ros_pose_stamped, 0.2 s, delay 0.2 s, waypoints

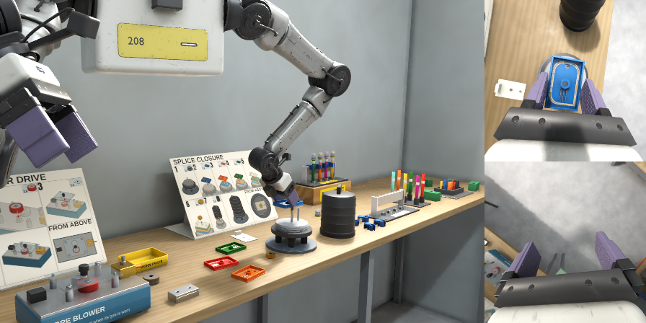R 545 -285 438, 34 46 -82, 88 -46 10, 94. L -111 480 163, -15 61 -77, 97 23 0, 56. Base. Camera 1092 -363 502, -86 48 -15, 49 87 1
right_pose: {position: {x: 0.5454, y: -0.2846, z: 0.4378}, orientation: {x: -0.808, y: -0.507, z: -0.279, w: 0.112}}
right_gripper: {position: 0.0940}
left_pose: {position: {x: -0.1106, y: 0.4798, z: 0.1632}, orientation: {x: -0.583, y: -0.740, z: -0.207, w: 0.265}}
left_gripper: {position: 0.0556}
base: {forward: 0.0000, left: 0.0000, turn_left: 0.000}

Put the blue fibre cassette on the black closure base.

right_pose: {position: {x: 0.5454, y: -0.2847, z: 0.4378}, orientation: {x: -0.808, y: -0.507, z: -0.279, w: 0.112}}
left_pose: {position: {x: -0.1066, y: 0.4939, z: 0.1630}, orientation: {x: -0.599, y: -0.727, z: -0.212, w: 0.260}}
left_gripper: {position: 0.0500}
base: {forward: 0.0003, left: 0.0001, turn_left: 0.000}
